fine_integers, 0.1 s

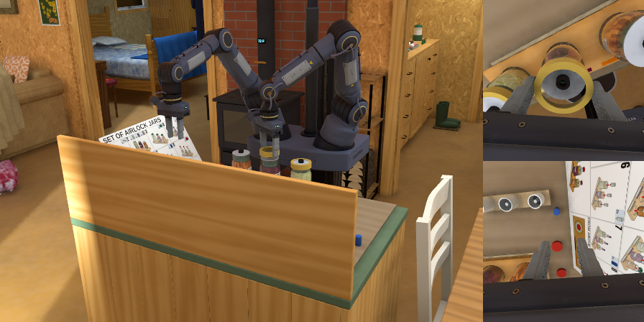R 577 -255 250, 0 0 -100, 0 -100 0, 36. L 375 15 169, 0 0 -100, -50 -87 0, 72. Base. Camera 1903 857 783, -79 -50 -35, -52 85 -3
57701,-25458,25019,-31390,-55,36,3559,37532,1530,16948,-30328,8150,-36,7240,0,0,0

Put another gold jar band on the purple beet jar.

57695,-25456,25020,-31396,-55,26,3559,37440,1581,16389,-30322,8150,-28,6268,-4,-2,1
